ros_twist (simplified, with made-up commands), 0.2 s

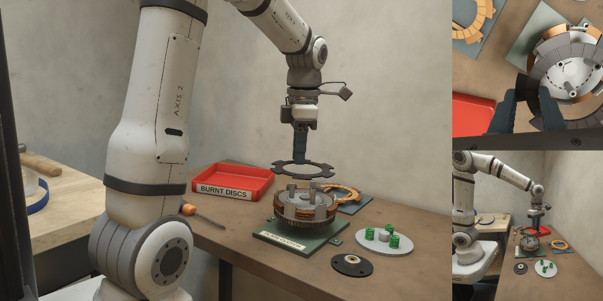R 489 89 148, 0 1 -100, -66 -75 -1, 26. Camera -158 -445 384, 61 75 -26, 78 -63 2

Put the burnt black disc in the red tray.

twist: {linear: {x: 0.043, y: 0.200, z: 0.034}, angular: {x: 0.00, y: 0.00, z: 0.00}}
gripper: {position: 0.000}
